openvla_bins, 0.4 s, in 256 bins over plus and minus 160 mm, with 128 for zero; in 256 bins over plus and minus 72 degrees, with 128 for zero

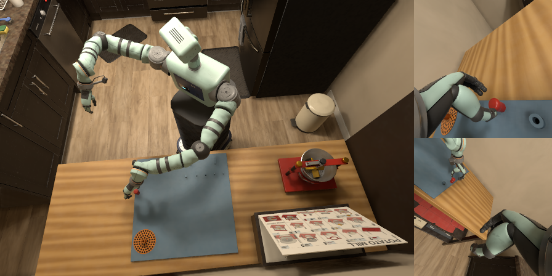R -568 -149 1095, -12 37 92, -18 91 -38, 18, tips 13 18 104, 13 60 105, 5 37 62. L -379 274 1134, 1 42 91, 73 -62 28, 40, tips 13 -13 104, 18 -65 105, 4 -66 105. Base. Camera 1207, -1 -43 -90

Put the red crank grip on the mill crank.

128 128 128 128 128 128 55 128 128 128 128 128 128 128 128 128 131 137 151 128 128 128 126 128 128 128 128 128 128 128 128 128 128 128 128
